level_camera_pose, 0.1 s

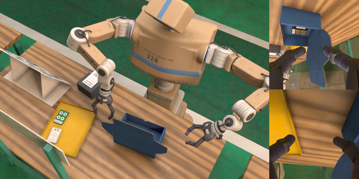R -173 1367 809, -14 93 -34, 92 -1 -39, 67, tips 0 -42 146, 0 41 146. L 259 1265 620, -71 71 5, -7 -1 -100, 29, tips 0 23 146, 0 -22 146. Base. Camera 2333, 0 81 58, 100 0 0
R457842452486593466592499461067t500500500i500500500 L565816405429571505493499400029t500500500i500500500 B500500500

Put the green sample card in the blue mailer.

R443842457487595470592500461067t500499500 Lt500501500i500501500
